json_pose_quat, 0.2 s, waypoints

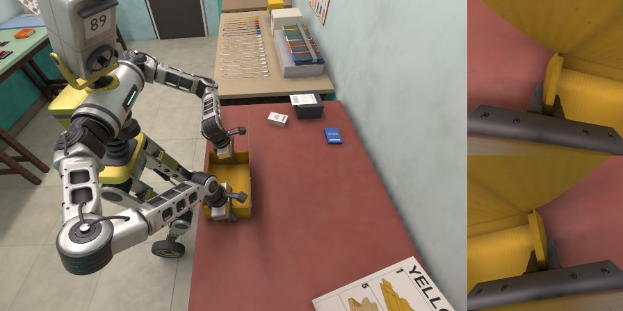R 447 -274 22, 35 0 -94, 2 -100 0, 9. L 442 -39 22, 34 1 -94, 2 -100 0, 9. Base. Camera 504 -599 731, -8 64 -77, 100 4 -7
{"right": {"position": [0.447, -0.274, 0.022], "rotation": [0.001, 0.984, 0.009, 0.175], "gripper": 0.009}, "left": {"position": [0.442, -0.039, 0.022], "rotation": [0.003, -0.985, -0.007, -0.174], "gripper": 0.009}, "base": [0.000, 0.000, 0.000]}

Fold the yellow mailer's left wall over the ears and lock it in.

{"right": {"position": [0.448, -0.275, 0.012], "rotation": [-0.003, 0.983, 0.012, 0.183], "gripper": 0.008}, "left": {"position": [0.443, -0.039, 0.008], "rotation": [0.002, -0.984, -0.007, -0.179], "gripper": 0.008}}
